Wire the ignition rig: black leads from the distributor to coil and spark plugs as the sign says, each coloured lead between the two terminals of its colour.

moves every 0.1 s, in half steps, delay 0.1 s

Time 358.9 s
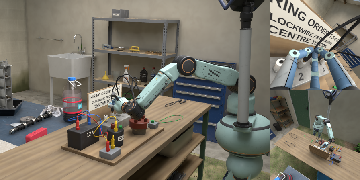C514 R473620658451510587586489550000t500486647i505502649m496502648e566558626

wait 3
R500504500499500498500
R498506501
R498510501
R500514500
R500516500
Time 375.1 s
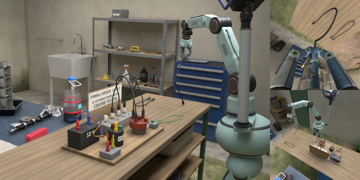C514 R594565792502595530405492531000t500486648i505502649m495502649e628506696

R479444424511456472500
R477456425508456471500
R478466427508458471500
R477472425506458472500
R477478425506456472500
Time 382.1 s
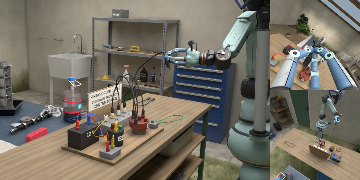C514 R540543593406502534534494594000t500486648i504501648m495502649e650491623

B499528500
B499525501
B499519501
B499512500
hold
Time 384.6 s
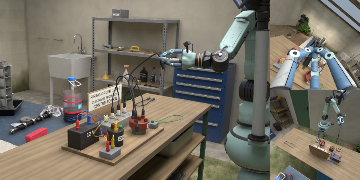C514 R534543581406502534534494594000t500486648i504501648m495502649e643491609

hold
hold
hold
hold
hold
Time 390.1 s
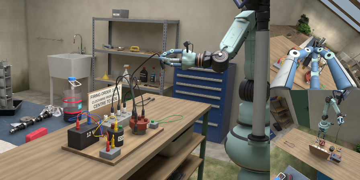C514 R534543581406502534534494594000t500486648i504501649m495502649e643491609

hold
hold
hold
hold
hold
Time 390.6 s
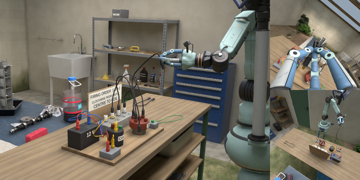C514 R534543581406502534534494594000t500486648i504501649m495502649e643491609

hold
hold
hold
hold
hold
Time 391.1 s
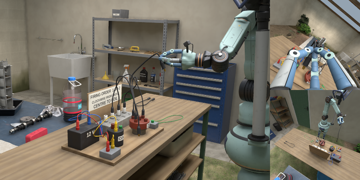C514 R534543581406502534534494594000t500486648i504501649m495502649e643491609

hold
hold
hold
hold
hold
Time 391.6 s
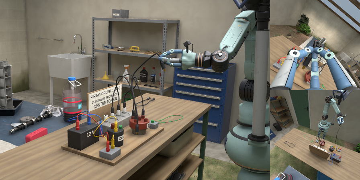C514 R534543581406502534534494594000t500486648i504501649m495502649e643491609

hold
hold
hold
hold
hold
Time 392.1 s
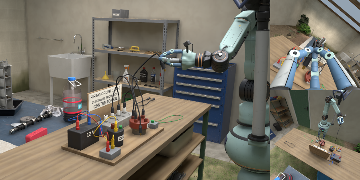C514 R534543581406502534534494594000t500486648i504501649m495502649e643491609

hold
hold
hold
R493520520501504502500
R484542543501510504500
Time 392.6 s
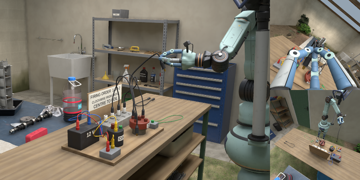C514 R533543581406501534534494594000t500486648i504501649m495502649e643491609

R477564558500516506500
R474580561502520510500
R472592549504524511500
R472596528504526511500t500525485i469483474m531483473
R463598510504528511500t500524486i470484475m531484474
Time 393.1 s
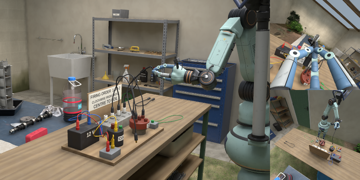C514 R527563596414494550550496586000t500486648i504501649m495502649e625496598

R452592497504528511500t500521488i474486479m527486478
R434580496506528510500
R420574499506528510500
R415568501506528510500t500523487i471484477m529484476
R413562502507526508500t500526484i468482471m533482471
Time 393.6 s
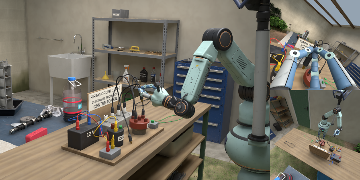C514 R510586597431482571572498569000t500486648i504502649m495502649e593520580

R415554503507522506500t500529481i464480466m537480465
R418552504507518506500t500532477i461479460m540478459
R423548506507516506500t500535474i459477454m542477453
R426548507506514504500t500538471i457476448m544476447
R435546510503510503500
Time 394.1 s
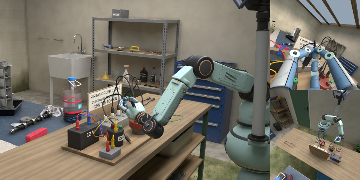C514 R489601598449474582585499553000t500487648i504501648m495501649e574551575

R444542511503504501500
R455532511503500501500
R465526509
R480514503
Rt500533476i460478457m541478457
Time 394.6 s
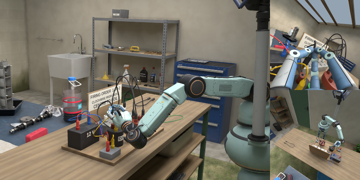C514 R476611601453471584587500549000t500487648i504501648m495501649e568574576

Rt500528482i465481467m536481467
Rt500523487i471484476m530484476
Rt500521488i474486479m527486479
hold
hold
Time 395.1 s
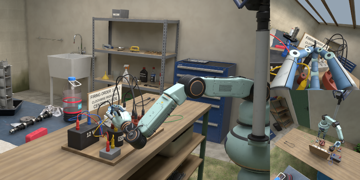C514 R476611601453471583587500549000t500486648i504502649m495502649e567574576

R508510505501500497500
R514520509502500493500
R512520508502500493500
R506516504
R503510501502500499500
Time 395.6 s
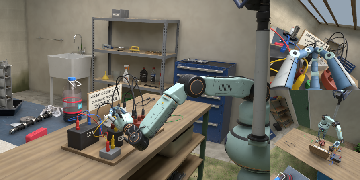C514 R478614603451473583587496550000t500487648i504502648m495502649e567573577

hold
hold
R500502500
R499508503
R500510504
R501510502
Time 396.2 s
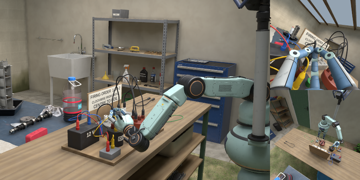C514 R478616603451472583587495549000t500487648i504502648m495502649e567575577

R503508497500502500500
R503508492
R503510492t500523486i470484475m530484475
R502510495t500528483i466481469m535481468
Rt500531479i463479463m538479462
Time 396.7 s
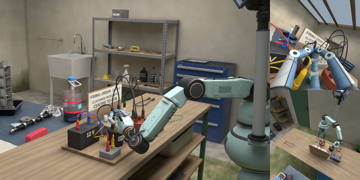C514 R479618602452472583587496549000t500487648i504502648m495502649e567577576

R500500500500500500500t500534476i460478457m541478456
R498502501t500535474i459477454m542477453
R498504501499500498500
R500502500
hold
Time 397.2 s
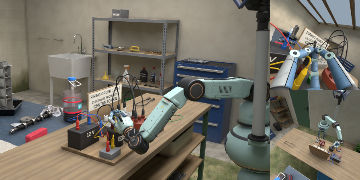C514 R479618602452472583587496548000t500487648i504502648m495501649e567577576

hold
R500496500t500536473i458476451m543477450
R500486500t500537471i457476448m544476447
R500476500
R497472499
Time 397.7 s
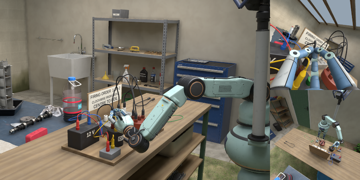C514 R479616603452472583587495549000t500487647i504502648m495501649e567576577

R495476498
R495484498
hold
R500498500
hold
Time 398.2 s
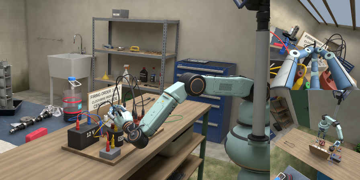C514 R478611602452472583587495549000t500487647i504502648m495501649e568572577

hold
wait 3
R503512501506498500500
R503524503513498501500
R503526501513500501500
R500520500509500501500
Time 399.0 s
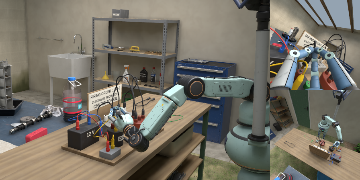C514 R478614603452467581587493549000t500487647i504502648m495501649e567575577

hold
R500502500503500501500
hold
hold
R501500502
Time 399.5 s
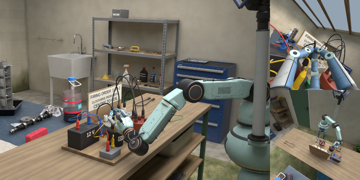C514 R478616602452464580587492548000t500487647i504502648m495501649e567580577

R501504502
R500508504
R501510502
R501510497
R502510495
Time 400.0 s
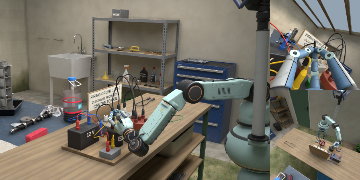C514 R479617603452464580587492548000t500487647i504502648m495501649e566581578

R504512494
R504512494499500498500
R498500501500500500500
R497498503500500500500
hold
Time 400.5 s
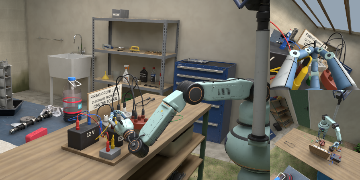C514 R479618602452464580587492548000t500487647i504502648m495501649e567582577

hold
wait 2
Rt500534475i459477454m542477454
R500500496499500498500t500529481i463480464m537480464
R503502492t500524486i469483474m532483473
R502506495t500520489i474486479m527486479
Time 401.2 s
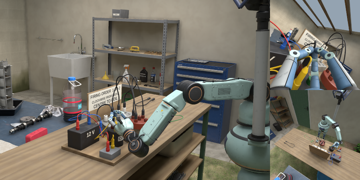C514 R479618602452465580587492548000t500487647i504502648m495501649e567581577

R501512497
R502514499t500522487i471484476m529484476
R502518499t500525485i467482472m533482471
R500520500t500529481i464480465m536480465
R499522498t500532478i461478460m539478459
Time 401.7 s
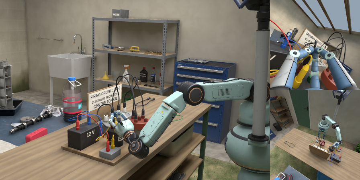C514 R479619602453464580587492548000t500487647i504502649m495502649e567583577

R499526498t500536473i457476451m543476450
R499528498t500537471i456476447m544475447
R499532498
R499530498
R500532500
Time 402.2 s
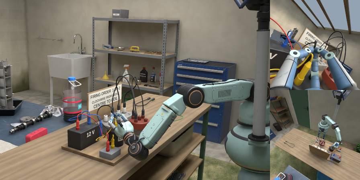C514 R479621601453463580587493548000t500488647i505502649m496502649e567586577

R500536500
R496498500499500498500t500531475
Ri454481448m540476450
Rt500527478m536474452
R502504499t500518485i458493456m519474467
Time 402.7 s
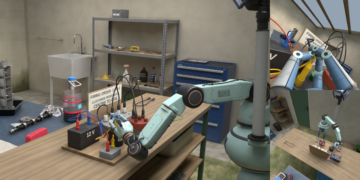C514 R479620602454463580588494548017t500507635i499482640m524503632e567586577

Rt500510492i465498465m508477481
Rt500508494m506478483
R499512496500500494500t500507497i463498463
R499508498i462498462m505477482
R497504499t500506496
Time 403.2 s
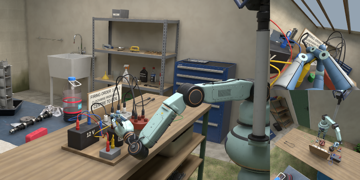C514 R479620602453463581588493548028t500516632i500480640m529503629e567585577

Rt500506495i463498462
hold
R499508496
hold
Rt500506494i466499467m503479485
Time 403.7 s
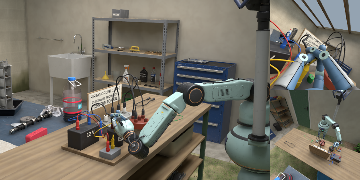C514 R479619602453464581588493548028t500517632i499480639m529503629e567584577

Rt500495500i494516499m481494509
Rt500482509i501520504
Rt500485505i502520504m480494510
Rt500485505i504522506m479495511
Rt500484503i504520505m478494509
Rt500485503m478495508
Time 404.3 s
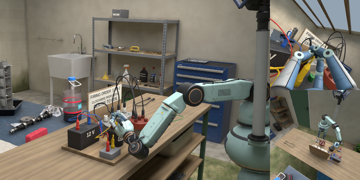C514 R479620602453464580587492548009t500504636i507488643m517508637e567584577

Rt500485502m480497507
Rt500485501
Rt500485501
Rt500488502
Rt500485507m499500500
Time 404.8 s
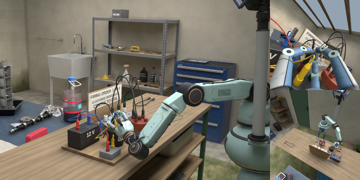C514 R479620601453464580587492548009t500481640i509505647m493505647e567584576

hold
hold
R504486494501498497500
R511466485502496493500
R521444481503494490500
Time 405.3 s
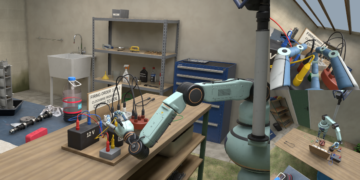C514 R479619601452464580587491548020t500466647i509505647m492505647e567582576

R532428483502492489500
R534440489490490495500
R531468492469488508500
R525490497457490517500
R521498498454492520500
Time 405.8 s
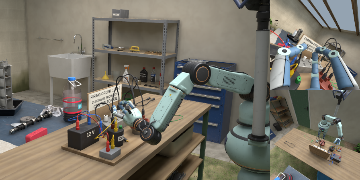C514 R487606597443473578581493558020t500466647i509505647m492505647e572556575

R520502501453494523500
R519504504454498524500
R515506505454500524500
R512506504454502524500
R512508504456504526500
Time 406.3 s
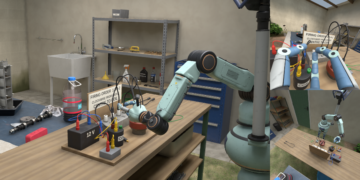C514 R492607598442495581575536556020t500466647i509505647m492505647e577544575

R511508506456506526500
R509506507456508526500
R508506505454510526500
R508506505457512527500
R508506505457514527500
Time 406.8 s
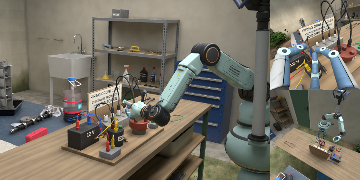C514 R495609599445515582563572529020t500466647i509505647m492505647e581537577

R507508506459514527500
R507506506459516527500
R507506506459518527500
R507506506461518526500
R505506507461520528500
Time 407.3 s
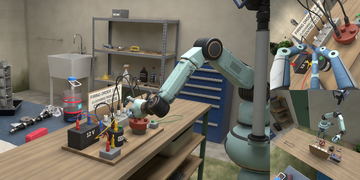C514 R497612600450533580542590489020t500466647i509505647m492505647e583531580

R505506507463520525500
R505506507461522526500
R507506506461524526500
R507506506463524525500
R505506509464526525500
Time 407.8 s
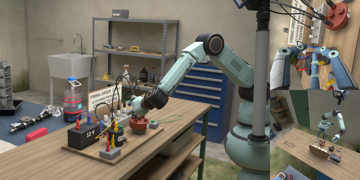C514 R499614602455550574512586450020t500466647i509505647m492505647e586526584

R505506507464528525500
R504506505464528525500
R505506507464528525500
R505506509466530524500
R505506507466530524500
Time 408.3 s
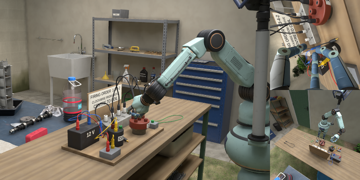C514 R501616604459563566477563426020t500466647i509505647m492505647e588522589

R505508507466532524500
R505508507466532522500
R504506505467532521500
R505506507467534521500
R505508507467536521500
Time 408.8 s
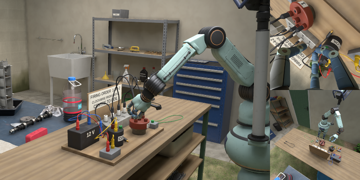C514 R502618605462574556443529423020t500466647i509505647m492505647e590519593

R503508507469534519500
R503508507469536519500
R505508507470536518500
R505508507470536518500
R503508507470538518500
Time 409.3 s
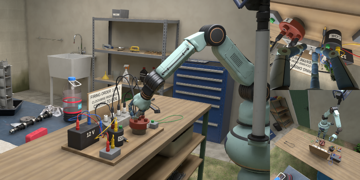C514 R503621607465582545417495445020t500466647i509505647m492505647e591517598

R502508506470540518500
R504508505470538516500
R505508507470538516500
R503510507472540515500
R503510507471540513500
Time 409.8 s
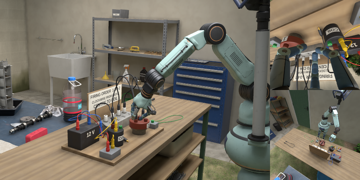C514 R504623608465587534406469483020t500466647i509505647m492505647e592515602

R502510506471540513500
R502510506473540513500
R502510506473540513500
R502510506473540513500
R500512506472542511500
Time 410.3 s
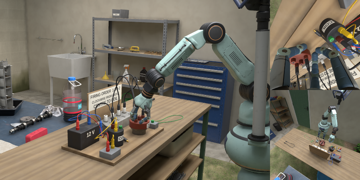C514 R505626609465590524414459530020t500466647i509505647m492505647e593514605

R500512506472542511500
R500512504474542510500
R500512506474542510500
R500514504473542508500
R500514504471542509500
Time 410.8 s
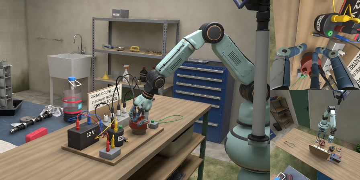C514 R505629611463592515439464570020t500466647i509505647m492505647e592515608

R498516505471544509500
R498516505473544508500
R497516503475544508500
R495516504475542508500
R490522502477536507500
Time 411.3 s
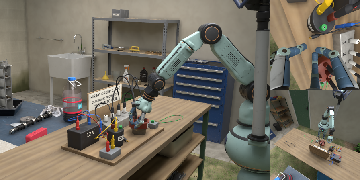C514 R504634612460591507477482596020t500466647i509505647m492505647e591516611

R484530502482528505500
R479536502490518502500
R477538500496506500500
R483530500
R492512501500500500500
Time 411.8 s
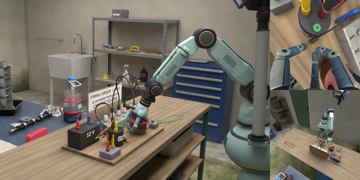C514 R499642612458591504499495600020t500466647i509505647m492505647e585522612

R498502501
hold
hold
hold
hold
R497510499
